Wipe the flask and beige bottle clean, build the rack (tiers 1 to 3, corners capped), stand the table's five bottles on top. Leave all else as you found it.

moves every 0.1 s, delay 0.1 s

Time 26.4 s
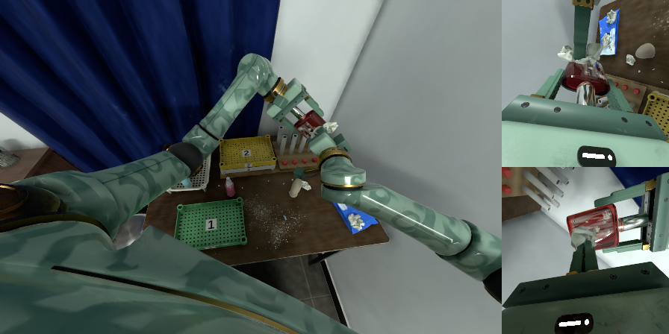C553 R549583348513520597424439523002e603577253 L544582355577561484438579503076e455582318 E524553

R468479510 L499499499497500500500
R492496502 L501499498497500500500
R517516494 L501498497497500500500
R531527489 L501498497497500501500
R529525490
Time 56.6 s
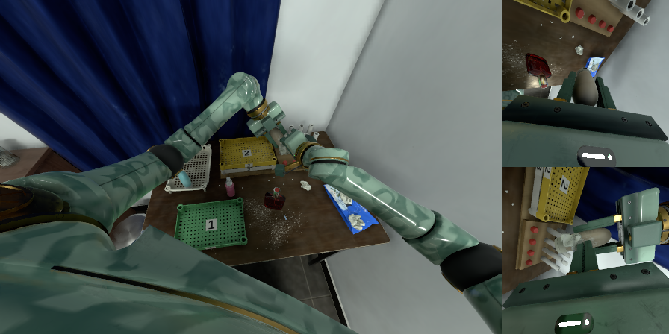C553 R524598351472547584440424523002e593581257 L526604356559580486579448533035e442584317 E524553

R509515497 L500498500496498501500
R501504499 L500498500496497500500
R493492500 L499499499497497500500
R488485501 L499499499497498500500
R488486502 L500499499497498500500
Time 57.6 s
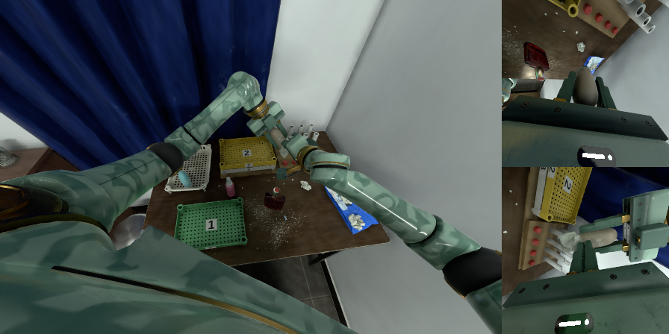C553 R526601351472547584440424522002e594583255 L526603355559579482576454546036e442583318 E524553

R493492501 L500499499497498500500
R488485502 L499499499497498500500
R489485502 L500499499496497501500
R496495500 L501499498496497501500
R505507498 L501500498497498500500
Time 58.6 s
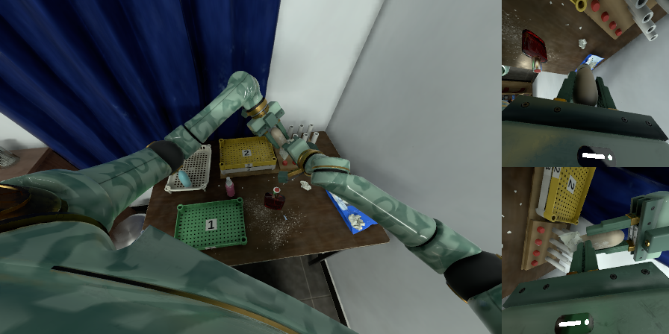C553 R526603350472547584440424523002e595583254 L526603355559577478572461558035e442582319 E524553

R479473506 L500499499497498500500
R484481505
hold
hold
hold
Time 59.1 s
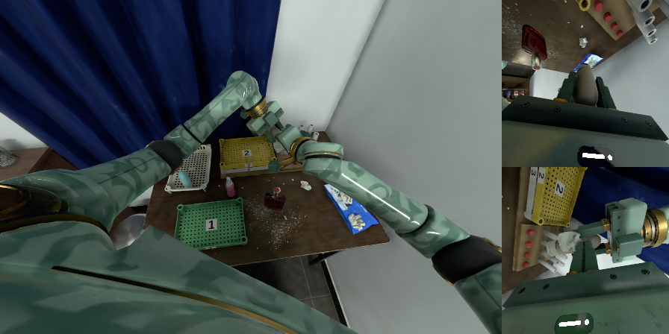C553 R520594352473547584439424523002e590581260 L526603355560577477570463561035e442582319 E524553

hold
R508512496 L500500499499499500500
R518524493 L501500499498498501500
R519526493 L501499499497497501500
R513517496 L500498499497497500500
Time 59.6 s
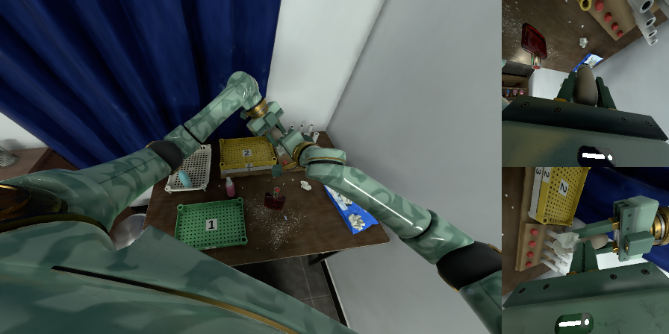C553 R523599351472547584440424523002e593582257 L526603355560577477569465563035e442582319 E524553

R501504499
R493492501
R489485502 L500499499
R489486502
R496496500 L501499499499501499500
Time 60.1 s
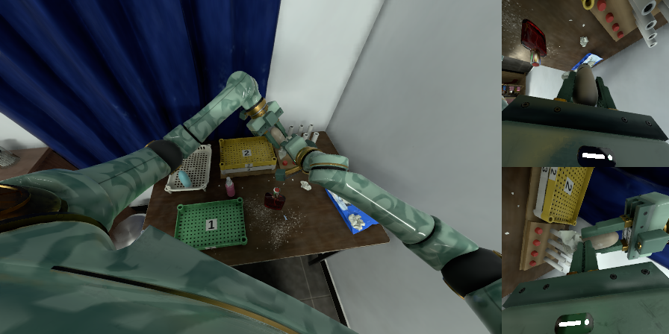C553 R524600350472547584440424523002e594583256 L526603355561576477568466566035e442582319 E524553

R504507498
R509514497 L501499499
R509514497
R501504499
R493492501 L499499499499500499500
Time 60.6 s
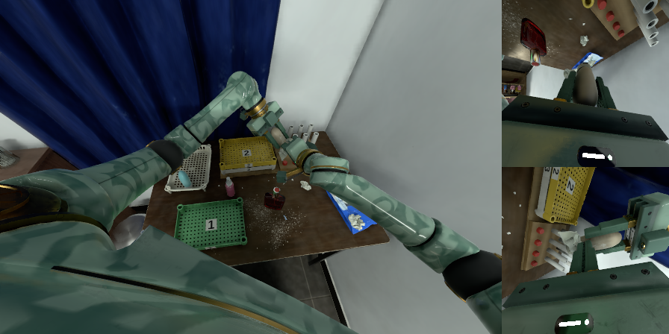C553 R526603350472547584440423522002e594584254 L526603355561575475568467565035e442582319 E524553

R488485502
R488485502
R496496500 L501499498
R505507498
R509514497 L502499499499501499500
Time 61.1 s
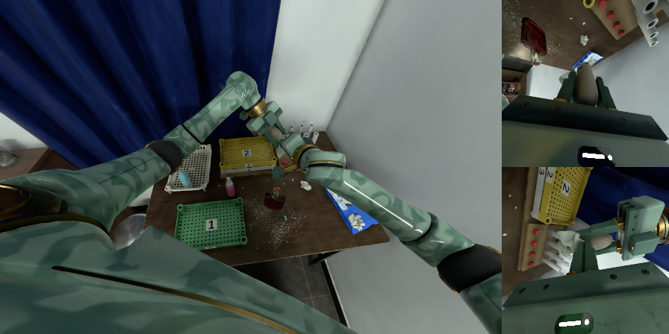C553 R523599350473547584440424523002e593583257 L526603355561575475568467566035e442582319 E524553

R509514498
R501503499
R492490501
R479474507 L499499499499500499500
R473467512
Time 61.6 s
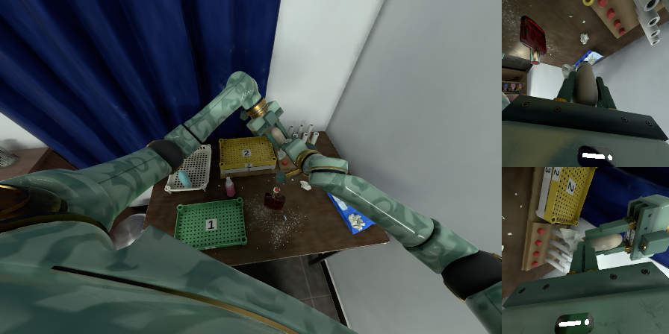C553 R524602350472547584440424523002e594584255 L526603355562574474568467565035e442582319 E524553

R485483507
R504506498
R515519493 L504499496
R516520494 L502498497500501499500
R503506499
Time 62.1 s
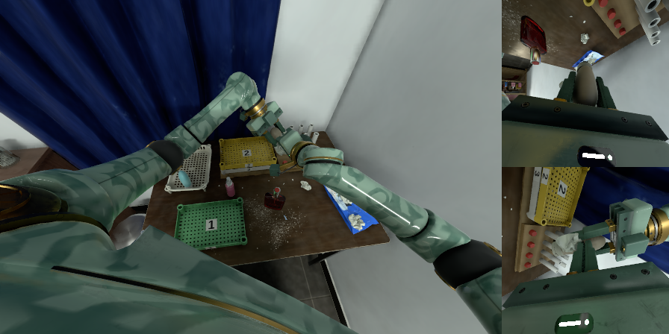C553 R521598351472547584440423522002e592582258 L526603355562574473568467566035e442582319 E524553

R489489504 L499498500499500499500
R482479508
R482479508 L501499498
R494494502
R507509497 L503500496499501499500
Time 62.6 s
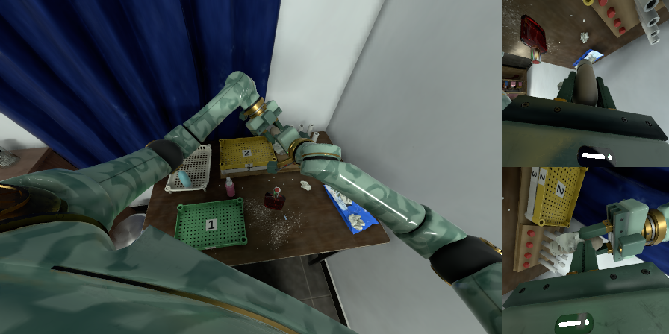C553 R519595352473548584439424524002e589581261 L525603355563573472568466566035e442582319 E524553

R516520494
R516520494
R505506499
R491488504
R483479508 L500499499499500499500
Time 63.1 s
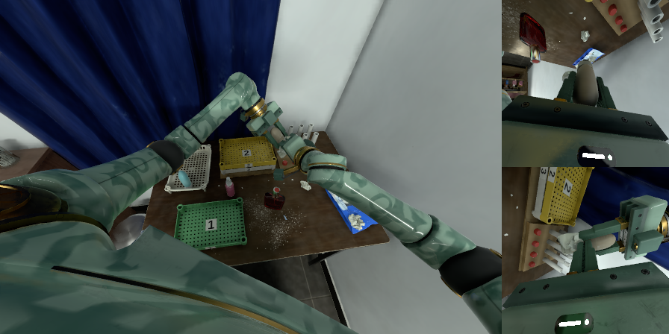C553 R523600350472547584440423522002e593583257 L526603354563572471568466565035e442582319 E524553

R483479508
R495493503
R508510497 L502500497
R517520493
R516519494 L501498498499501499500
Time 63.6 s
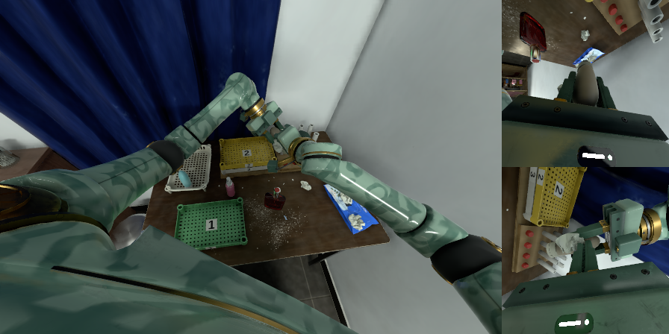C553 R520596352472547584440424523002e591581260 L526603354564571471568466566035e443582319 E524553

R504504499
R492489504
R487483506 L499499499501501499500
R489486505 L500500498502503499500
R494492503 L501500498
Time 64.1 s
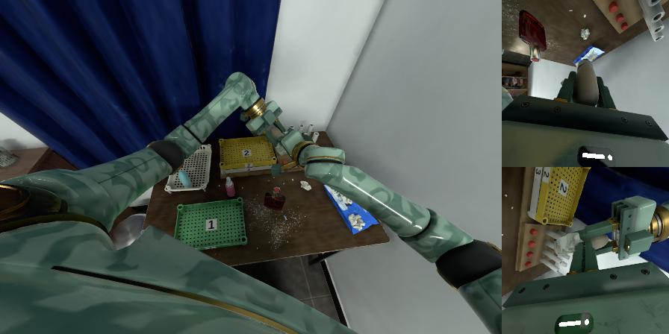C553 R521597352472547584439424523002e591581259 L526602354564570470568466565035e443582319 E524553

Le504503498
L501500498500500500505
L500500499
R499498500
hold
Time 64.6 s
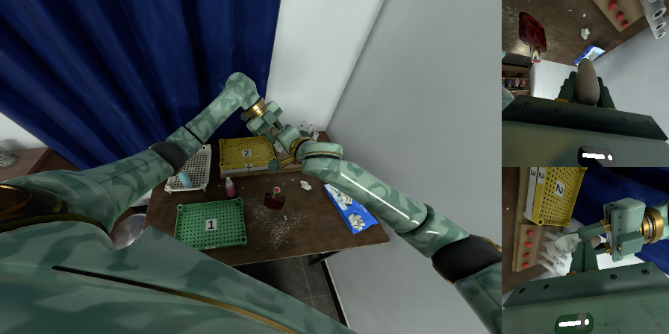C553 R520595352472547584440424523002e590580260 L526602354564570469569465563033e444583319 E524553

hold
hold
R503504498 L500499499501501499500
R507509497 L500499499502503499500
R512515496 L500499499503504499500
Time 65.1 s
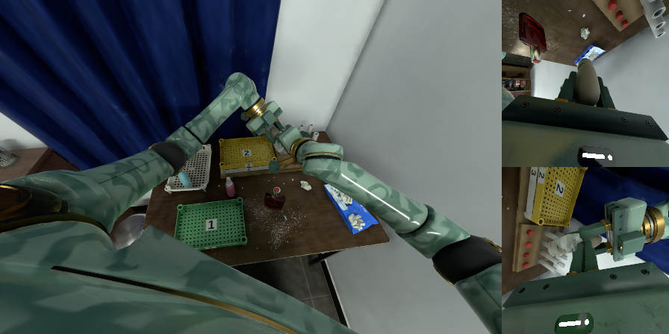C553 R520596352472547584440424523002e591580260 L526602354564570469569464562033e444583318 E524553

R514516495 L500499499503503499505
R504504499 L499499499502503498500
R490487504 L499499499502504498500
R482478507 L499500500502504499500
R484481507 L500500500503503499500
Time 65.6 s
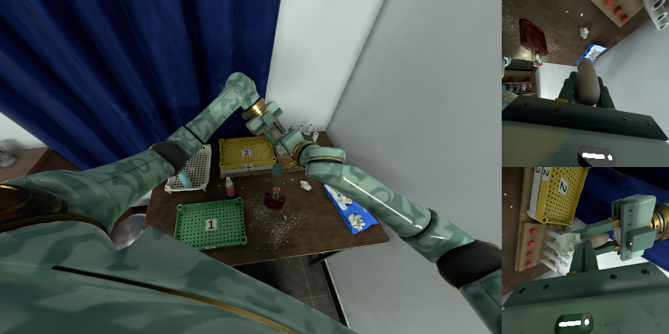C553 R521597352472547584440424523002e592581258 L526602354564570468573459555032e444583318 E524553

R497495501 L500499499503503499500
R510511495 L500499498502503499500
R517520492 L501499498502504499500
R517518494 L501499499503504499500
R504504499 L499499500503503499500
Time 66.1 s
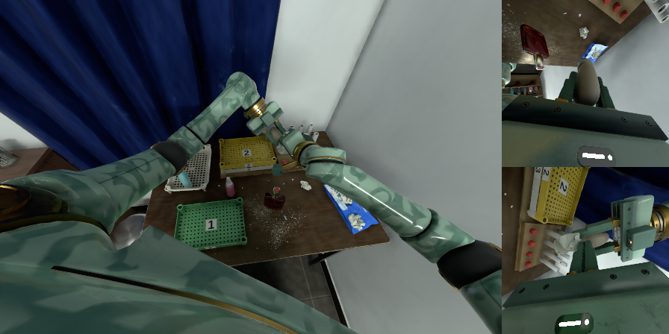C553 R523599352472547584440424523002e592581258 L526602354563570467575456549032e445582319 E524553

R490487504 L499499500502503499500
R483478507 L499500499502503499500
R484481507 L500500499503504498500
R497495501 L500500499503504498500
R510510495 L500499499502503499500
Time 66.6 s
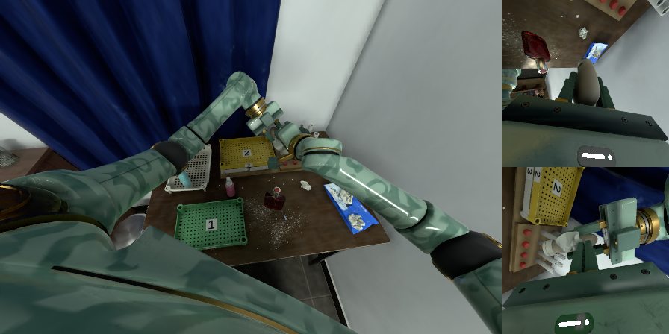C553 R519593354472547584440424523002e590579262 L526603354563570466577451542032e446582319 E524553

R518520492 L500499499502503499500
R516518493 L500499499503504499500
R503503499 L499499499503504499500
R491488504 L499499500502503499500
R483479507 L499499500502503499500
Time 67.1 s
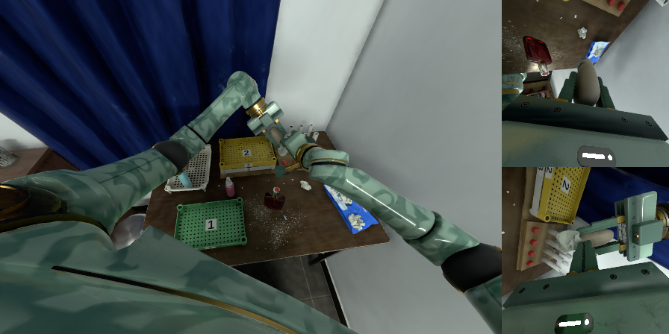C553 R524598352472547584440423522002e593581257 L526602353562571465578448534032e446582319 E524553

R484480507 L499500499503503499500
R497494501 L500499499503504499500
R509509495 L500499499502504499500
R511511495 L501499499501502499500
L500499499
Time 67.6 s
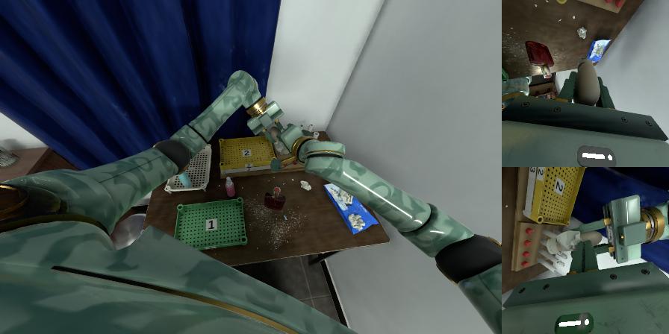C553 R522596353472547584440424523002e591580260 L526603353561571464579446528032e447582319 E524553

hold
hold
hold
R508509497
R513515496
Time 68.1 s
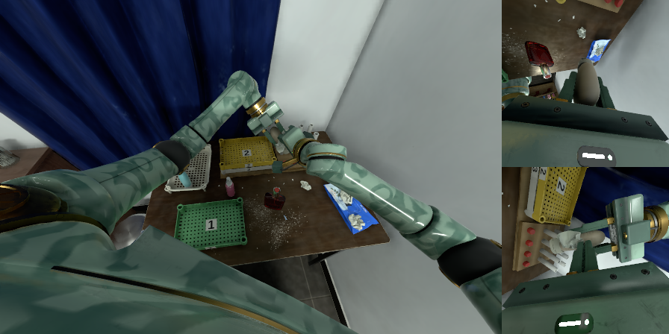C553 R522596353472547584440423522002e592580259 L526602353561571465579445528032e447582319 E524553

R505504499
R493488505
R484479509
R484479508
R497494502
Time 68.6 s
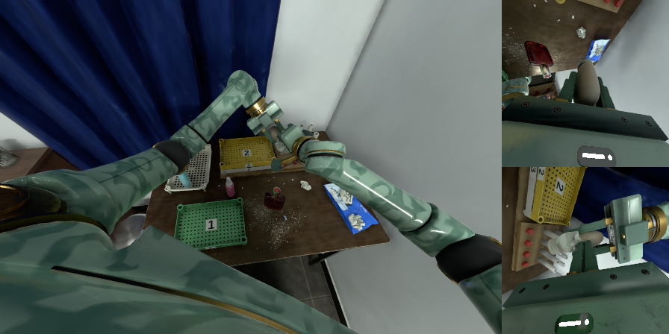C553 R521594354472547584440424523002e592579260 L526602354561570465579445528033e447582319 E524553

R510510496 L501500498500501500500
R518520493
R517519494 L500498499
R505505499
R492490505 L499497499499501499500
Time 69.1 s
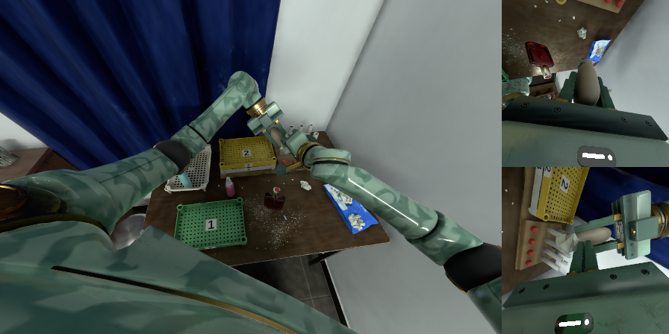C553 R525599352472546584440423522002e594581257 L526603354561571464579446527032e447582319 E524553

R484480509
R484481509 L500499498
R495494502
R508507494 L501499498500500500500
R513505485 L501499498498498501500
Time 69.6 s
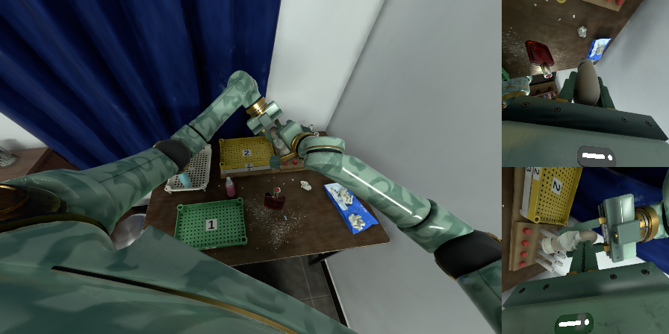C553 R521593354472547584440424523002e591578262 L526603353561570463579445527032e447582319 E524553

R510495479 L500498499496495501500
R500494475 L499499500496494501500
R493499474 L499499500496494502500
R490503474 L500499500495494502500
R490503473 L501499500495494502500
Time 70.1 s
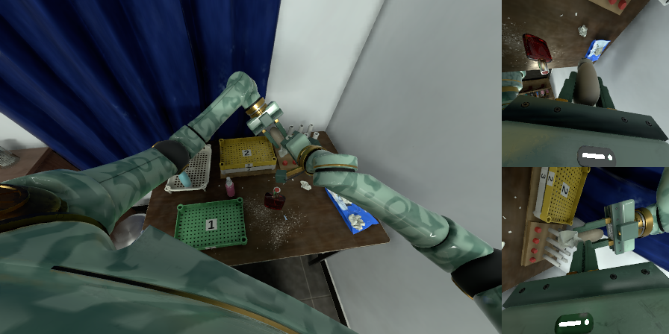C553 R523593342472547584440424523002e596581255 L526602353562569464578450538032e446582319 E524553

R490503474e496514488 L500500499495494502500
R490503476 L500499499496495502500
R493501485 L500499500498497501500
L500499500499499500500
R500500499
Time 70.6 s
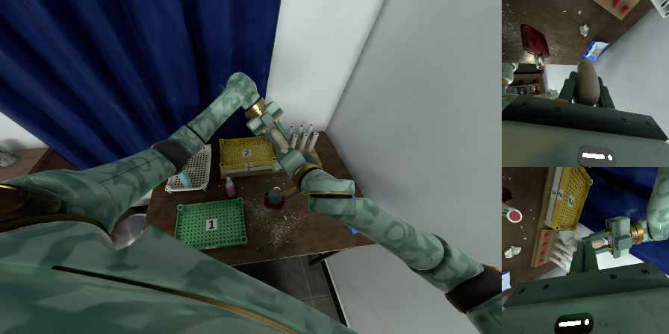C553 R519595332472547584440424523002e595588250 L526602354564569465575455548032e446582319 E524553

hold
hold
hold
hold
hold
hold
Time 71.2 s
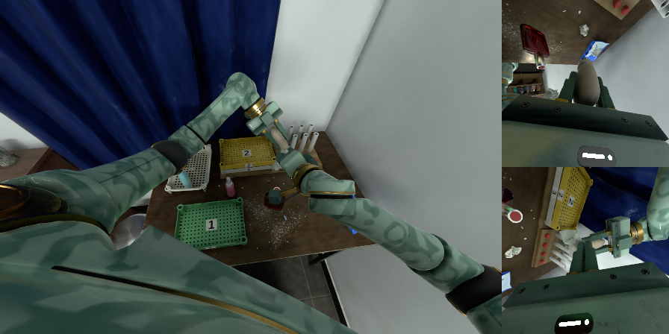C553 R519595332472547584440424523002e595588250 L526602353564568464575455548032e445582319 E524553

hold
hold
R501498500500501500500
R508489501500507500500
R518479502500514500500 L501498499
R533478500500522499500 L505492494
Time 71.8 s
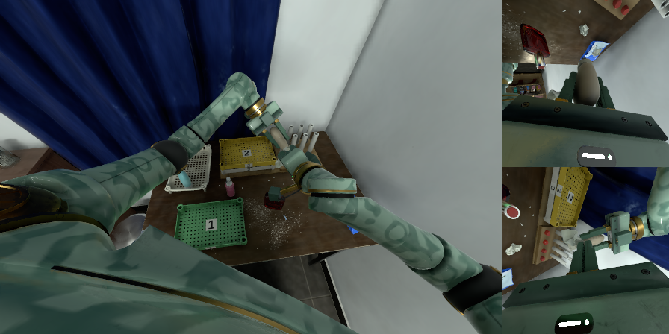C553 R521592332478547585441423527002e594588250 L526602353564568464575455548032e445582319 E524553

R547482497500528499500 L511487488501500501500
R553488492500532500500 L519494479505502505500
R553493487500533500500 L526509471510505510500
R553497481500534499500 L528527466515508516500
R551500477500534499500 L526541466518510520500
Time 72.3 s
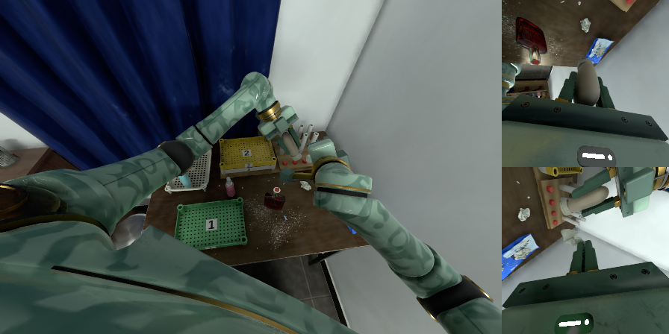C553 R545585329522547585462424552002e587595248 L535603344554578469582459539032e449582319 E524553

R551504473500534499500 L521552470519510523500e536506487
R551506470500534499500 L515558477519510524500e538507484
R552508469500531499500 L509560485517509523500
R549509472500526499500 L504558491514507521500
R531505482500515499500 L501548496510504514500
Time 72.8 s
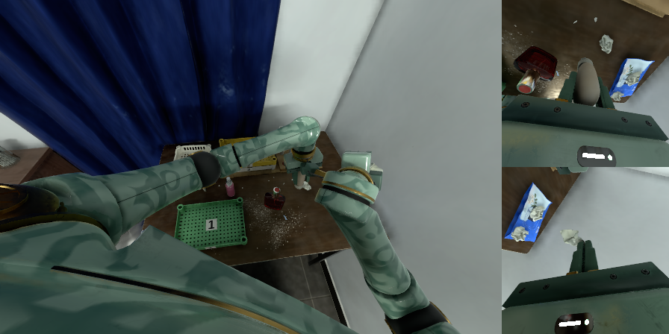C553 R572588315565547560496424564002e574605239 L544632332513599492598489514032e467585312 E524553

R512502493 L499536498506502508500
L498519500
R499500500500501500500 L498507500501500501500
hold
hold
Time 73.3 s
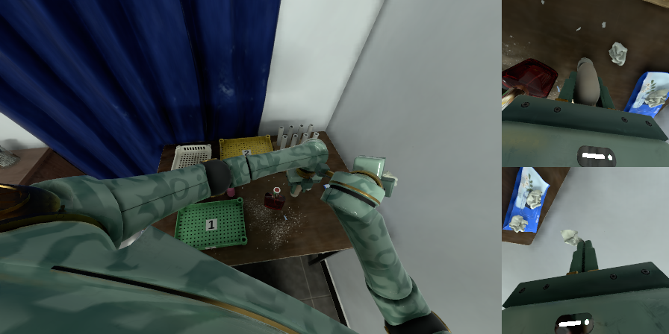C553 R578589312570547554502424565002e574607236 L544645331501600499599499511032e474586307 E524553

hold
hold
L500500500
L501506499
L501513498
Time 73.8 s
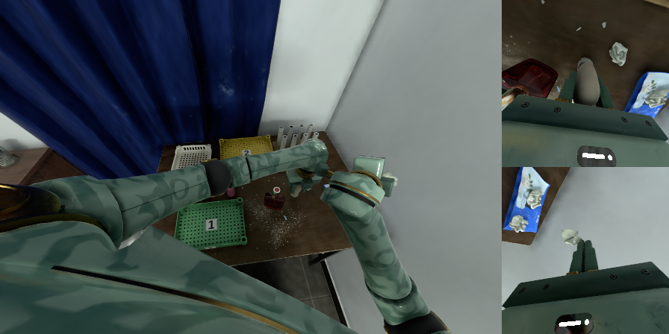C553 R578589312570547554502424565002e574607236 L544645331501600499599499511032e474586307 E524553

L500513498
L500509500500500500531
L500505500
hold
hold
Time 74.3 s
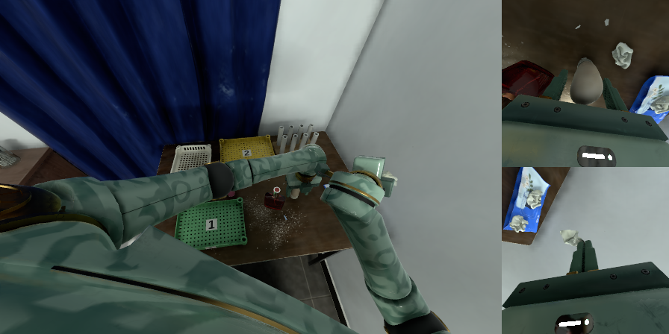C553 R578589312570547554502424565002e574607236 L544651330501600499599499511063e476587305 E524553

hold
hold
hold
L500485500
L500470500501499500500
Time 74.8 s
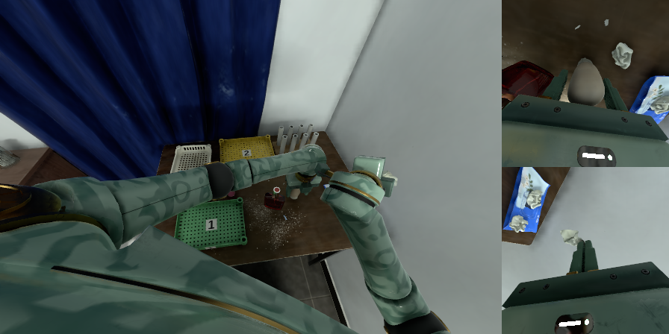C553 R578589312570547554502424565002e574607236 L544650330501600499599499511063e476587305 E524553

L501460500503491502500
L502457501505482504500
L504459503507476505500
L502465504508475505504
L497475507508478504500
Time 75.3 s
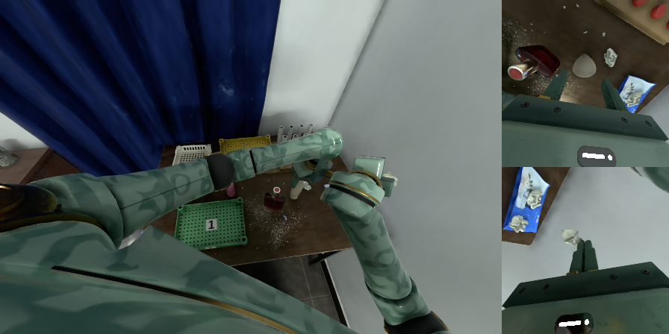C553 R578589312570547554502424565002e574607236 L545630332495600507593502537064e477583309 E524553

L493486510507482503504
L491502509506486502500
L492512506505489502500
L495511503503493501500
R500499499 L499504501
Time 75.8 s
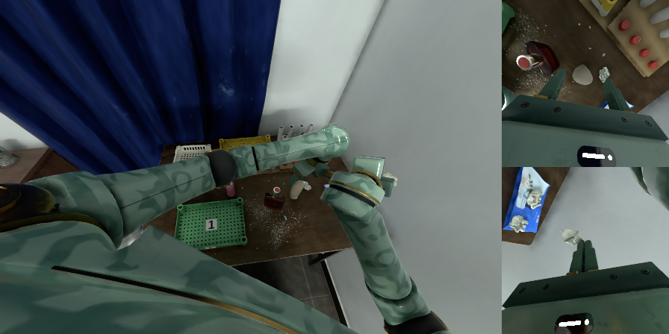C553 R578589312570547554502424565002e574607236 L542628336487598516579500561071e478580310 E524553

hold
hold
hold
L500513498500507500500
L500528497500513500500
L500539498500510500500
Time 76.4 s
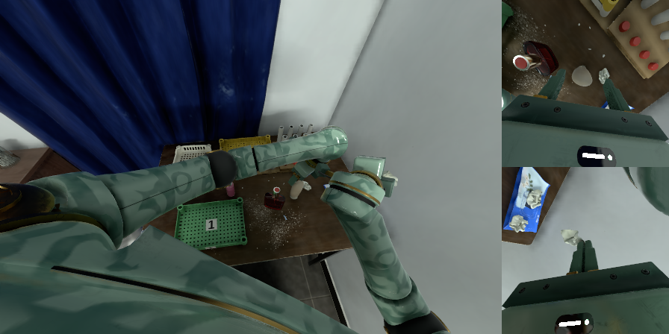C553 R578589312570547554502424565002e574607236 L542630336488598517581500559071e478581309 E524553

L500540500500504500500
L500532500
L500522499
L500511499
hold
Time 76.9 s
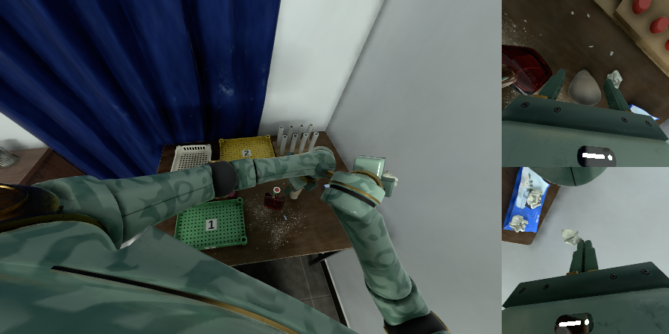C553 R578589312570547554502424565002e574607236 L542648335489598518586501552071e478585305 E524553

hold
L500499500500500500496
hold
L500499500500500500496
hold
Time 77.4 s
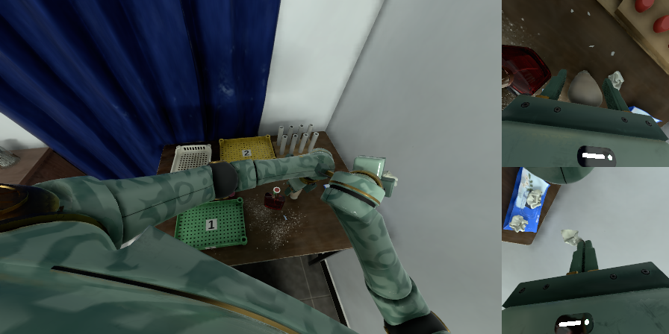C553 R578589312570547554502424565002e574607236 L542649335489598518586500552067e479585305 E524553

L500499500500500500496
hold
L500500499500500500496
hold
L500500499500500500496
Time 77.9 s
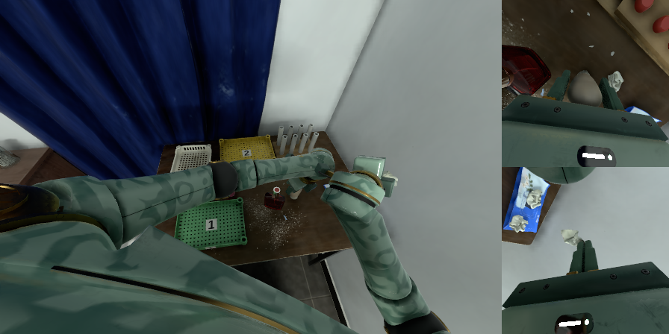C553 R578589312570547554502424565002e574607236 L542649335489598518586500552055e479585305 E524553

hold
L499499500500500500496
hold
L500499500500500500496
hold
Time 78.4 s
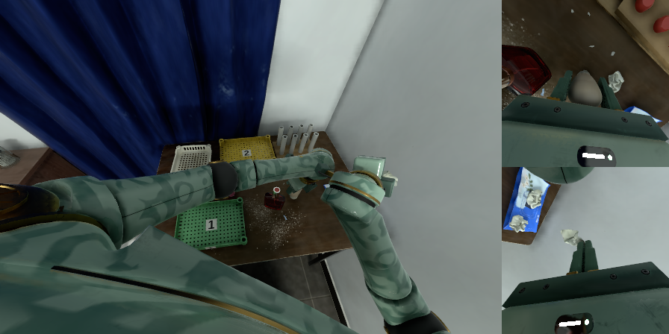C553 R578589312570547554502424565002e574607236 L542649335489598518586500552048e479585305 E524553

L500500500500500500496
hold
L500500500501500499496
hold
L499500499500500500496
